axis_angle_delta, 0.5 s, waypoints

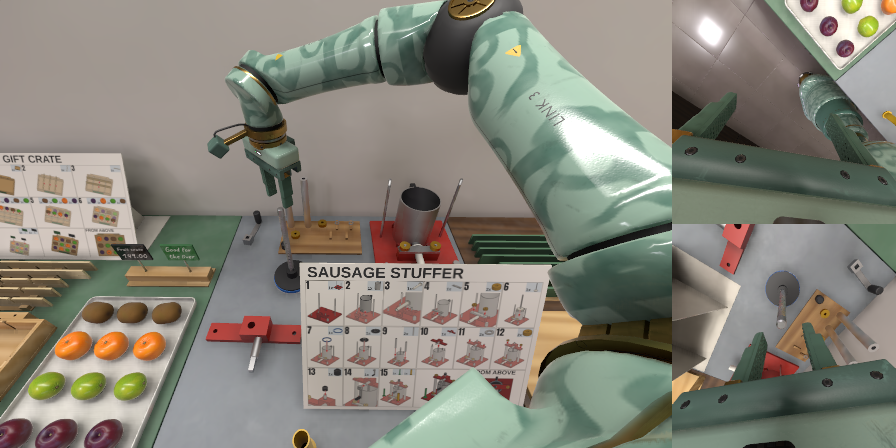R 557 -158 285, 0 -1 -100, 97 26 0, 45. L 301 443 342, 1 0 -100, 0 -100 0, 110. Base. Camera 116 -41 625, 63 -36 -69, -49 -87 0

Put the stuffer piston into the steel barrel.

right position: -0.4 0.3 -5.2; rotation: 0.93 0.36 0.01 0.7
left position: 0.0 0.0 0.0
base: 0.0 0.0 0.0
